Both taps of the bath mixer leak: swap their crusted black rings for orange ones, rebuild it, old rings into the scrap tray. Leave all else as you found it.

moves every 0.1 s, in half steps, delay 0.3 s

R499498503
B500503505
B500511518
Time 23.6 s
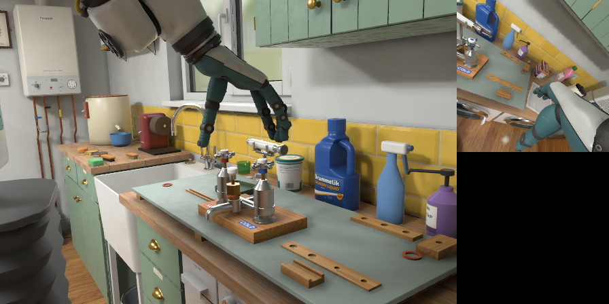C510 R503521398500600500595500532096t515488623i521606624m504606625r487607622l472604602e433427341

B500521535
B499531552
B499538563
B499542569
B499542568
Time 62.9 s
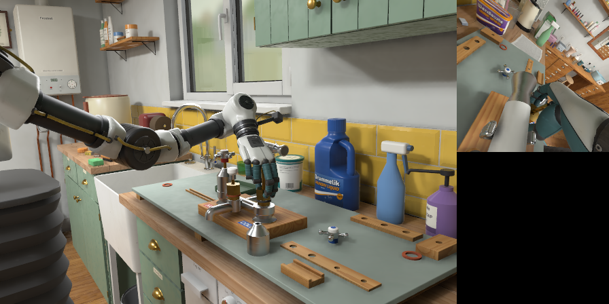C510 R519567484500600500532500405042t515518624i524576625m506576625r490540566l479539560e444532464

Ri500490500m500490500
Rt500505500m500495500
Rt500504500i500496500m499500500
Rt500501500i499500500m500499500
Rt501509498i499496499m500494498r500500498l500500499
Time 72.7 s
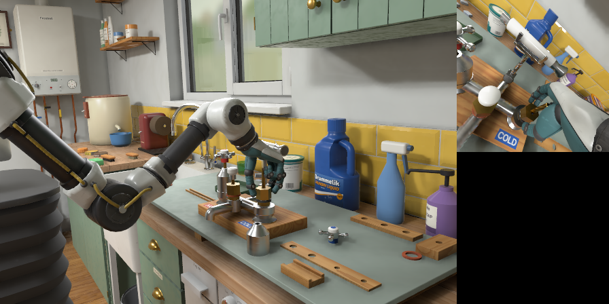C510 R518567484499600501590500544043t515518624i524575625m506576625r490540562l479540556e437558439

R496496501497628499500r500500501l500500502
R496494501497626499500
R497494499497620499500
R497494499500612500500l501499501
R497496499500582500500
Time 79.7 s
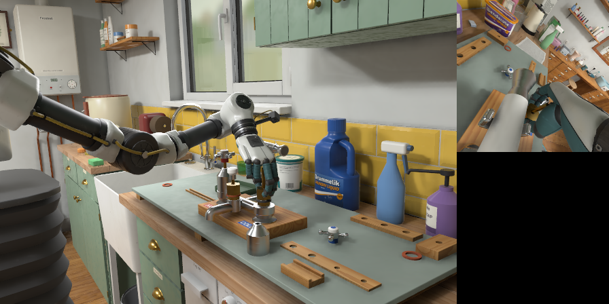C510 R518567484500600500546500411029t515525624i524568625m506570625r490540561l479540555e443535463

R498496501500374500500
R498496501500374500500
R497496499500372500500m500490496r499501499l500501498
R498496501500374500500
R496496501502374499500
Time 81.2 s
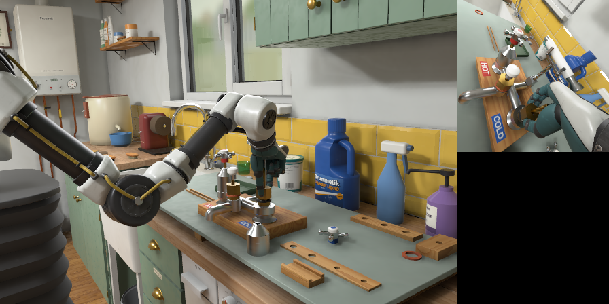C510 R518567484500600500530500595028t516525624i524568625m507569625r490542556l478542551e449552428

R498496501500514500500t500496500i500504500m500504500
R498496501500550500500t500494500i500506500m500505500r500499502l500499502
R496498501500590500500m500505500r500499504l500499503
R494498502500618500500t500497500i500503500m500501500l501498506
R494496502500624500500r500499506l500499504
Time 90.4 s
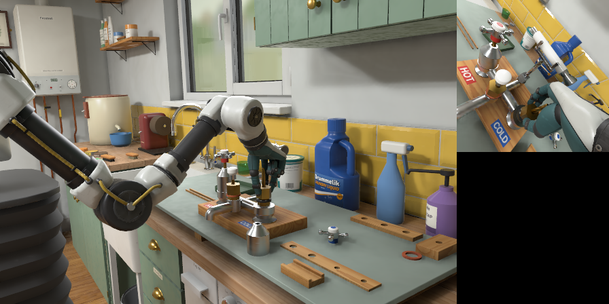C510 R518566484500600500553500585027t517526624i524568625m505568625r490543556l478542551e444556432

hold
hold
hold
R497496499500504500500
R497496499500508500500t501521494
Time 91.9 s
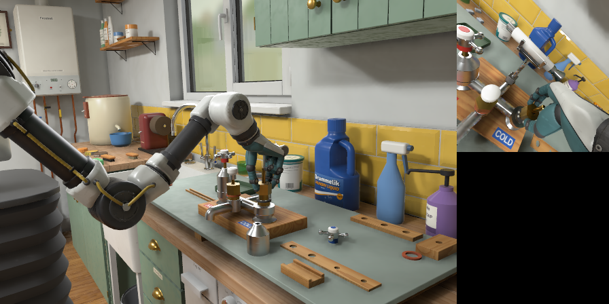C510 R518564484500600501581499558027t515526624i524568625m507568625r490543556l478542551e440557437

R497492499500542500500
R496494499500540500500
R496494501497542499500
R496494501499542498500t503522494m499489496
R498492501500542500500
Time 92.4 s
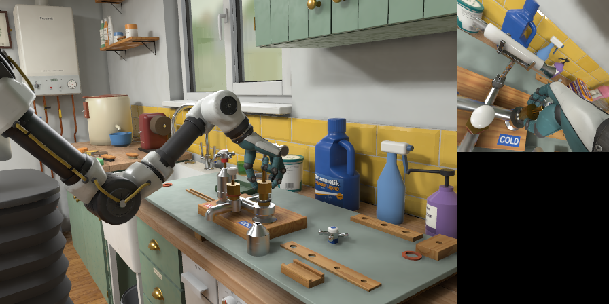C510 R518563484500600501596500527027t515526624i524568625m507568625r490543556l478542551e435556445

R498492501500540500500
R498494501500538500500
R496492501500536500500
R496470501500526500500
R496446499
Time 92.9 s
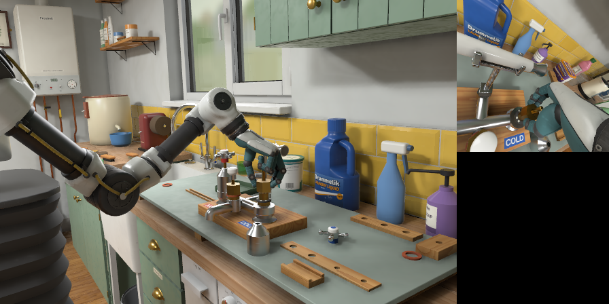C510 R518562484500600500600500493027t516526624i524568625m506568625r490543556l478542551e433554451

R496424501500504500500
R499422498
R511434488
R529462472
R550502454
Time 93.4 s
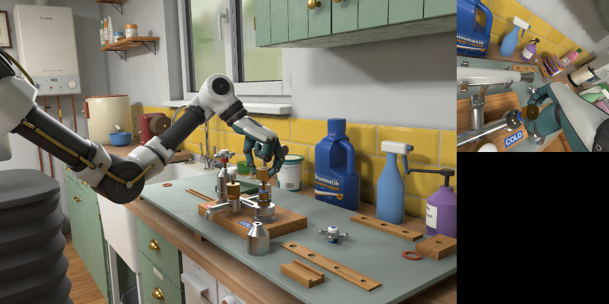C510 R518552484500600500597500478027t516526624i524568625m506568625r490543556l478542551e435549456

R567538440
R573558434
R575564433
R574562436
R574560436499500498500
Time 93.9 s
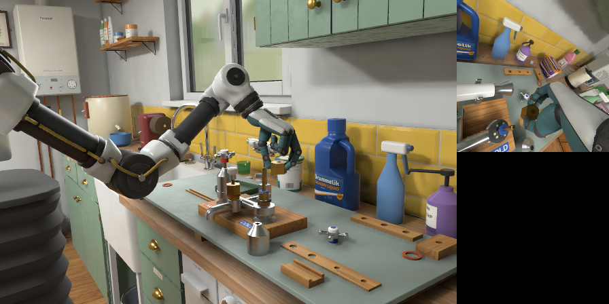C510 R529551475500600500598500478027t516526624i524568625m506568625r490543556l478542551e444545451

R575560433
R575560433
R573560434
R570560437
R557558450
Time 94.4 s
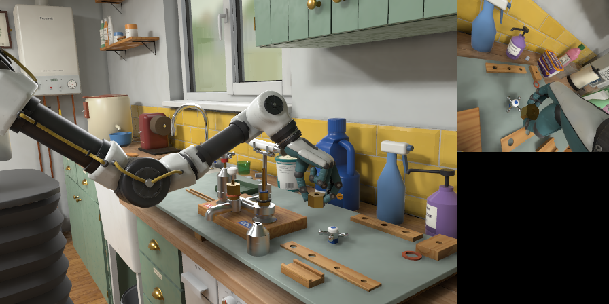C510 R548567459500600500598500478027t516526624i524568625m506568625r490543556l478542551e453546436

R541558464
R520554483
R504548494
R498534501
R496520501
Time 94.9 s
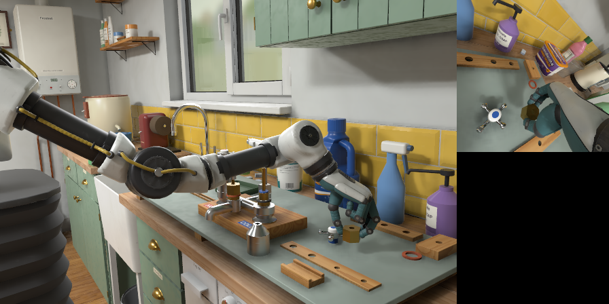C510 R562582446500600500598500478027t516526624i524568625m506568625r490543556l478542551e460540429

R496508501
hold
hold
Rt501517496i498491498m500492497
Rt500506499i499497499m500497499
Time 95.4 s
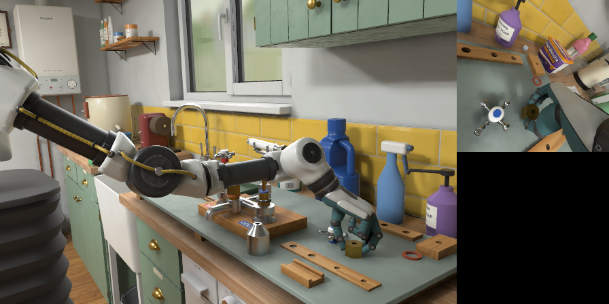C510 R563589446500600500598500478027t516526624i524568625m506568625r490543556l478542551e460540430

Rt500499500i500501500m500501500
Rt500497500i500503500m500503500
Rt500495500i500505500m500505500
R496494501t500489500i500512500m500512500r500500503l500499504
R496484501t500491500i500509500m500509500r500499504l500499503
R494468500t500495500i500505500m500505500r500498507l501498505
R487448498r500499504l500500503
R474432498t499500500r500501503l500501503
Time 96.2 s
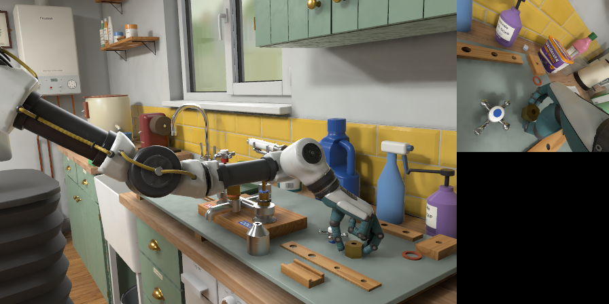C510 R563589446500600500598500478040t516519625i524574625m506575625r490542557l478541551e460540430

R449434498r500500502l500500502
R423444496r500500502
R404454502
R393450514r500500501l501500501
R391444533r500499501l501500501
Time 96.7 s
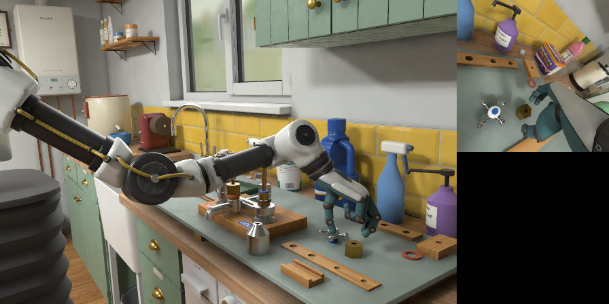C510 R558578446501600500598499478051t515514625i524579625m506580625r490542563l478541557e458544427

R397440551
R406438566r500499501l500499501
R416440578
R430442588
R444442600
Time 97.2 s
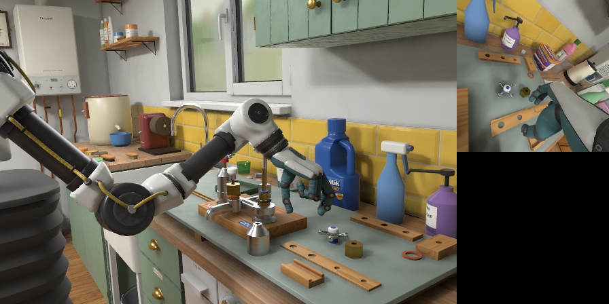C510 R535566451501600500598499478051t515514625i524579625m506580625r490540565l479540559e446556425

R460446603
R473454599
R484464579
R491476556
R495484531
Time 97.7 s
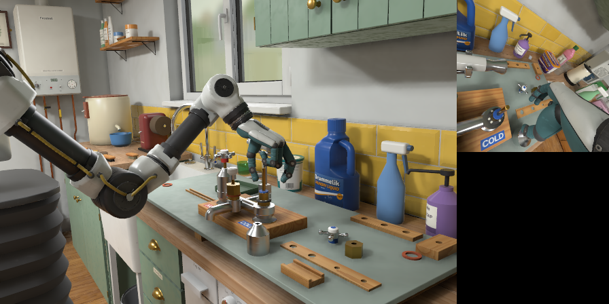C510 R520553472501600500598499478051t515514625i524579625m506580625r490540566l478539559e439552448

hold
hold
hold
hold
hold
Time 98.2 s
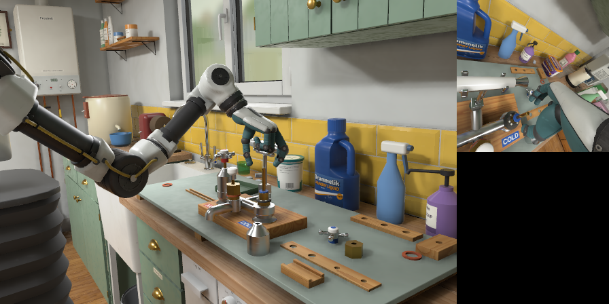C510 R518548484500600500598500478051t515514625i524579625m506580625r490540566l478539559e437546458

hold
R496506501
R496518501
R496538501
R496556501
R496570499
R496574499
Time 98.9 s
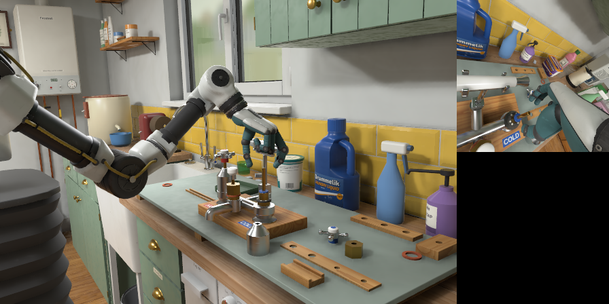C510 R518550484500600500598500478051t515514625i524579625m506580625r490540566l478539559e437547457

R497568499
R498556501
R498538501
R496522501
R496510499
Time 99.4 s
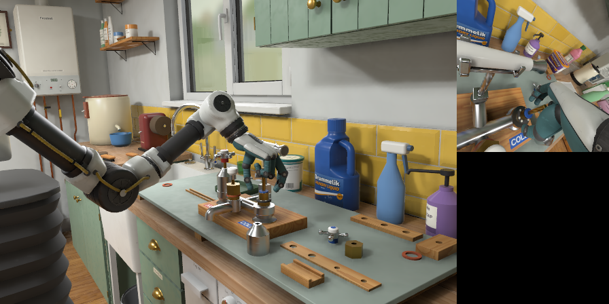C510 R518566484500600500598500478051t515514625i524579625m506580625r490540566l478539559e432553453

hold
hold
R498494501
hold
hold
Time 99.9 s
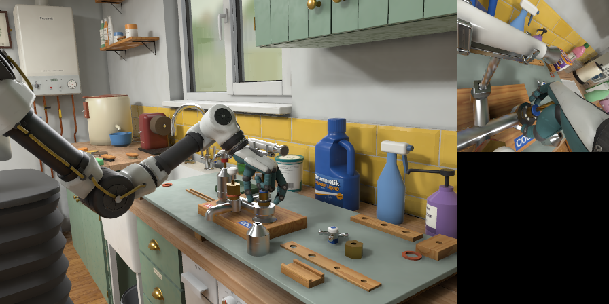C510 R518572484500600500598500478051t515514625i524579625m506580625r490540566l478539559e430555452

Rt500505500i500495500m500495500
hold
Rt500505500i500495500m500495500
Rt500505500i500495500m500495500
Rt500505500i500495500m500495500
Rt500505500i500495500m500495500
Rt500505500i500495500m500495500
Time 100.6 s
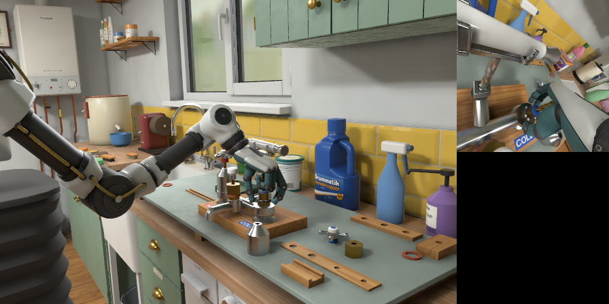C510 R518572484500600500598500478041t515518625i524575625m506575625r490540566l478539559e430555452

Rt500500499i500495500m500495500
Rt500504499i499498500m500499500
Rt501510498i499497499m500498499r500501498l501500499
Rt501515497i499497498m500497498r500500497l501501497
Ri499495498
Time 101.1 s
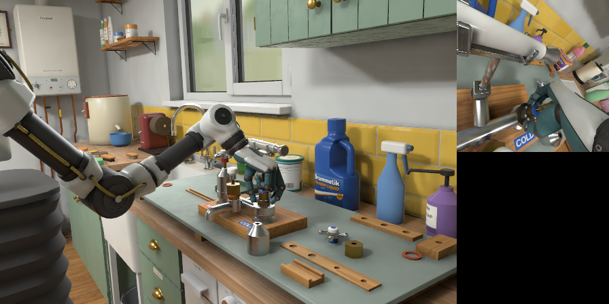C510 R518572484500600500598500478032t515521625i524568626m506568626r490540566l478539559e430555452

Ri499494498m500494498r500500497l501501497
R498486501i499494499r500500497
R498474501l500500498
R498452501r500500497l500500498
R497436499
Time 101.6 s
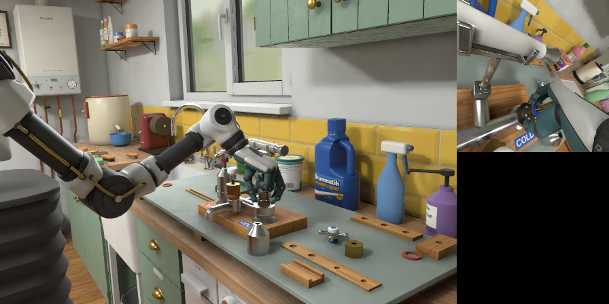C510 R518572484500600500598500478030t515524624i524569625m506569625r490540562l479540556e430555452

R497424499r500501497l500501498
R496420501
R496420501
R497418503500496500500r500501498l500501498
R498412507500486500500
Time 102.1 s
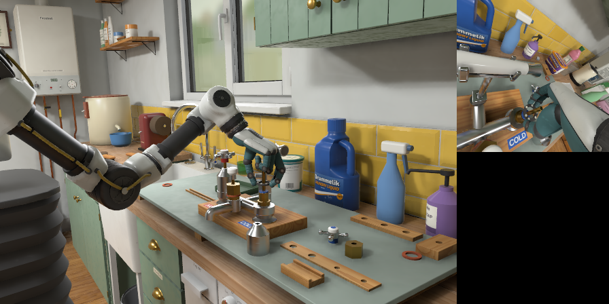C510 R518560484500600500598500478030t515523624i524569625m506569625r490541558l478541553e433551454

R504406520500474500500
R514422550500464500500r500502499
R524448580500462500500
R526468593500464500500
R523474583500470500500
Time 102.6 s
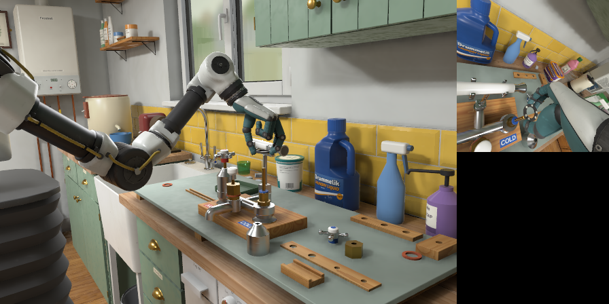C510 R519540487500600500599500489030t515523624i524569625m506569625r490542556l478542551e439543459

R515482558500478500500
R510488537502486499500
R501494516
R499494504
hold
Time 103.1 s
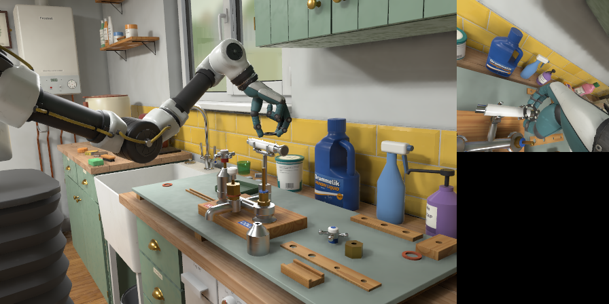C510 R525533504499600499599501514030t515523624i524569625m506569625r490543556l478542551e445529466

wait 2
B501499503
B504495513
B508490528
B512485543
B516480555
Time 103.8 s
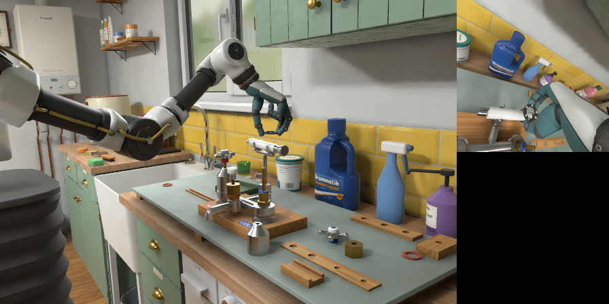C510 R526533506500600500599500516030t515523624i524569625m506569625r490543556l478542551e445528466

R503500501 B519476565
B522474573
B523474577
B523474577
B522474575
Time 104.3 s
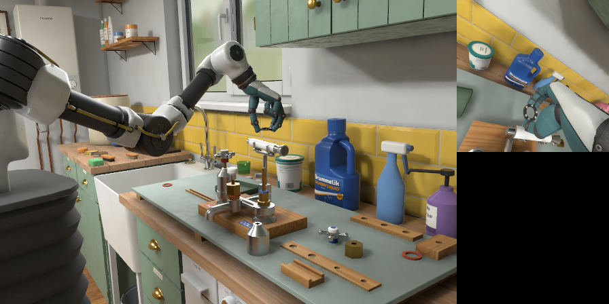C510 R524533529500600500595500531030t515523624i524569625m506569625r490543556l478542551e451528477

B520476569
B517479559
B514483548
B509488534
B505494519
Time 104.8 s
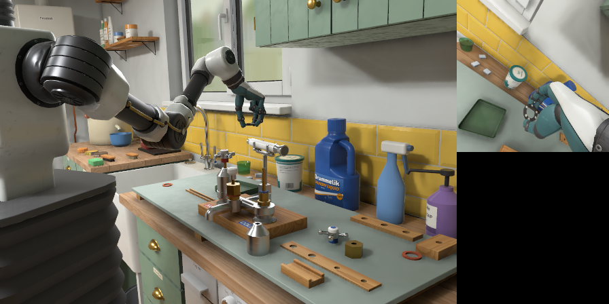C510 R514533566500600500583500555030t515524624i524569625m506569625r490543556l478542551e456528497

hold
hold
hold
hold
hold
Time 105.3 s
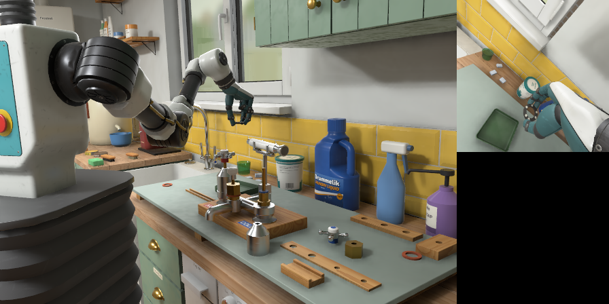C510 R506533580500600500577500564030t515524624i524569625m506569625r490543556l478542551e457528505

hold
hold
hold
hold
hold
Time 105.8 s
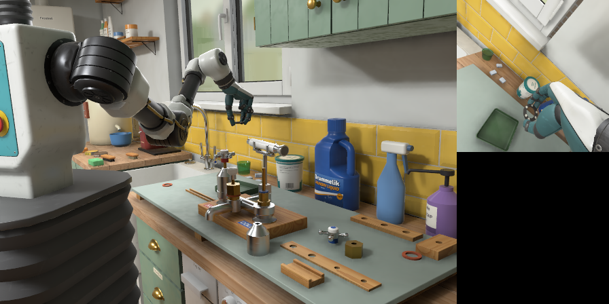C510 R506533580500600500577500564030t515524624i524569625m506569625r490543556l478542551e457528504

hold
R497506499500498500500
R497518497500494500500
R496542493500488500500
R495562491500482500500
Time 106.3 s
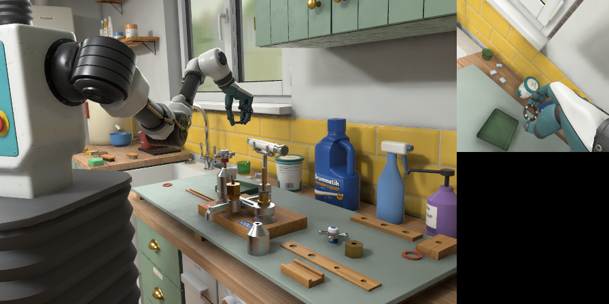C510 R506533580500600500577500564030t515524624i524569625m506569625r490543556l478542551e457528504

R492586490500476500500
R492598490500472500500
R492606490499470498500
R492606490501470497500
R492596490502474499500t500512498i500494499
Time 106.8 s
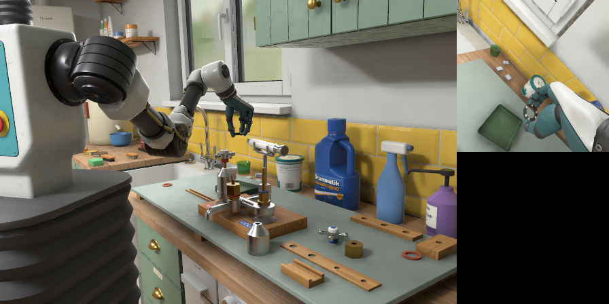C510 R506545579499600500570500572030t515524624i524569625m506569625r490543556l478542551e457536500

R492580490500478500500
R494554494500484500500
R494534496500490500500
R497514497
R497504497500498500500
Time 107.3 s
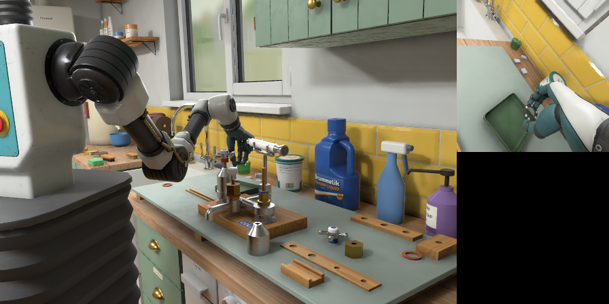C510 R505569576500600500552500586030t514523624i524568625m506569625r490543556l478542551e457549490

hold
R497496499
hold
hold
hold
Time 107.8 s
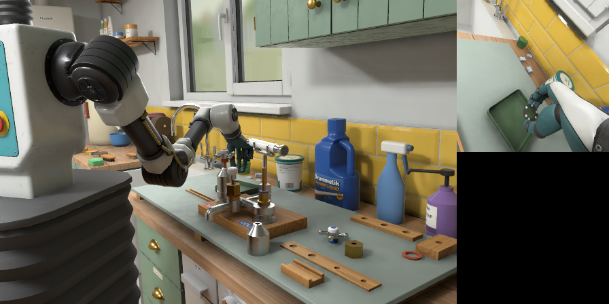C510 R504574576500600500547500588030t514523625i525568625m506569625r490543556l478542551e457551488

R497494499
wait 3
R505496490
R512500479t502512498
R519522473
R515548474
R509564482
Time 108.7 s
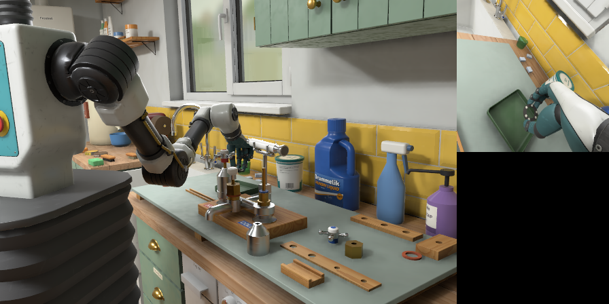C510 R505574576500600500547500588030t514523625i525568625m506569625r490543556l478542551e457551488

R501566491
R497550499
R496534499
hold
R497504499
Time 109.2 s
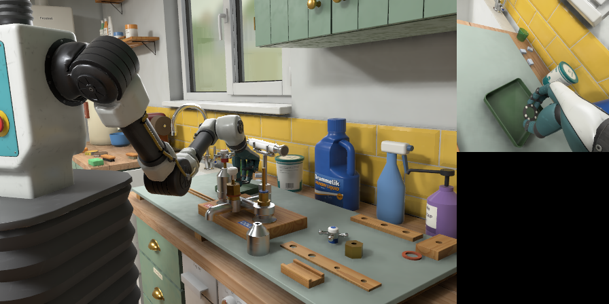C510 R508585571500600500547500588030t515523625i525568625m506569625r490543556l478542551e459555482

R497496499
hold
hold
Rt501506499i499497499m500497499
Rt501500500i500499500m500499500
Rt500498500i500502500m500502500
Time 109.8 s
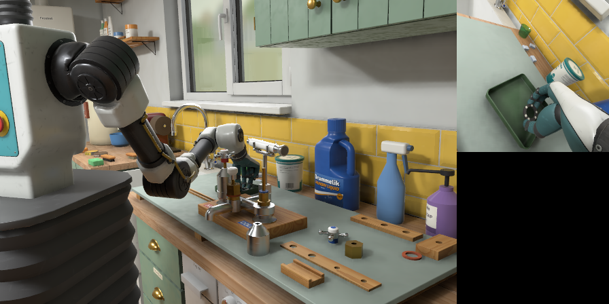C510 R508590571500600500547500588030t515523625i525568625m506569625r490543556l478542551e459556481

R497496499502498499500t500496500i500504500m500505500
Rt500495500i500507500m500507500r500499502l500499501
Rm500505500r500496504l501497503
R497490499t500499499i499503500m500502500r500499505l500499504
R497482499499502498500r500499503l500499503
